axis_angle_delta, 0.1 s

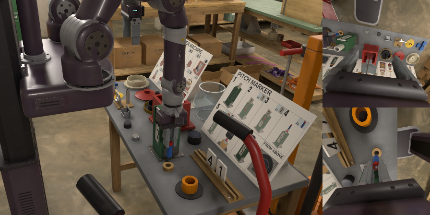R 331 -124 112, -1 0 -100, -100 -2 1, 17. L 290 177 401, 0 0 -100, 0 100 0, 94. Base. Camera -76 -965 743, 35 81 -47, 92 -38 4

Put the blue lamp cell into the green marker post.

right position: 0.4 0.3 5.5; rotation: -0.16 0.96 0.21 0.4; gripper: 0.0
left position: 0.0 0.0 0.0
